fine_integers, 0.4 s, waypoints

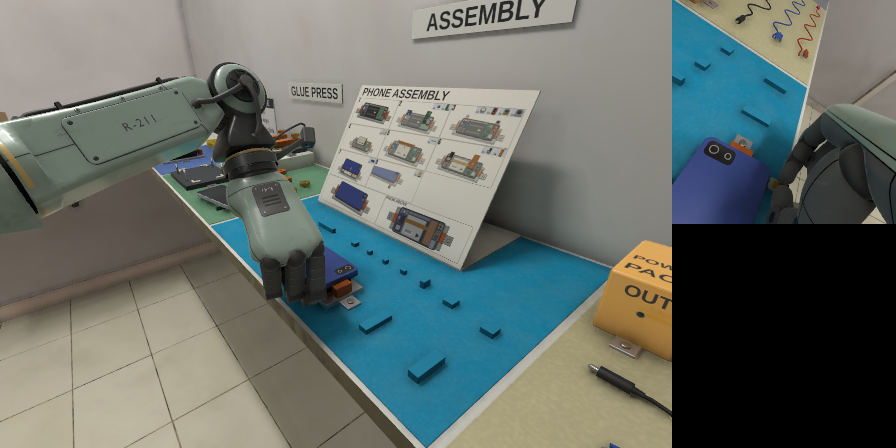R 442 110 23, 0 11 -99, 15 -98 -10, 0, tips 23 44 130, 25 67 131, 8 54 76, -13 52 67. Camera 374 -263 301, 29 86 -43, 94 -34 -4
44219,11011,2343,-30262,-2327,-198,0,2339,4384,12977,2506,6714,13077,806,5441,7599,-1343,5222,6701

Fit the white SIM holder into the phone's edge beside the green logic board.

44165,11014,2273,-29231,-2662,-1050,0,2431,5067,12596,2602,6231,12849,809,5362,7671,-1340,5225,6693
